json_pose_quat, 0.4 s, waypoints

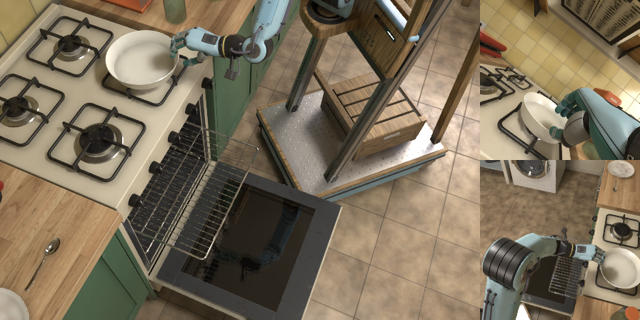R 789 60 1017, 52 -38 -77, 61 -46 64, 27, tips 15 26 124, 21 68 125, 4 68 125, -12 69 122, -28 70 109. Camera 983 985 2012, -20 -47 -86, -93 37 1
{"arm": {"position": [0.789, 0.060, 1.017], "rotation": [0.304, 0.841, 0.419, 0.156], "gripper": 0.027, "thumb": [0.015, 0.026, 0.124], "index": [0.021, 0.068, 0.125], "middle": [0.004, 0.068, 0.125], "ring": [-0.012, 0.069, 0.122], "little": [-0.028, 0.070, 0.109]}}

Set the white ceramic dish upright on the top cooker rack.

{"arm": {"position": [0.811, 0.044, 0.953], "rotation": [0.305, 0.841, 0.421, 0.151], "thumb": [0.015, 0.025, 0.124], "middle": [0.004, 0.067, 0.125]}}
